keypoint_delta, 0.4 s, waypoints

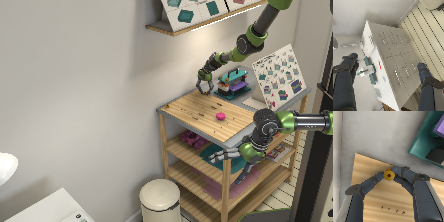R 188 970 1782, 0 100 1, 92 0 -38, 19, tips 0 -19 145, 12 17 147, -12 18 147. L 169 798 869, -76 65 -1, 65 76 1, 126, tips 0 75 145, 12 -74 147, -12 -74 147. Base. Camera 996, -3 52 85, 100 6 0

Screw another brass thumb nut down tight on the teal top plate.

R500498501515501492484501504t500506498i500496499m500494498 L501500500498500500499499500i500500500m500500500 B500500500
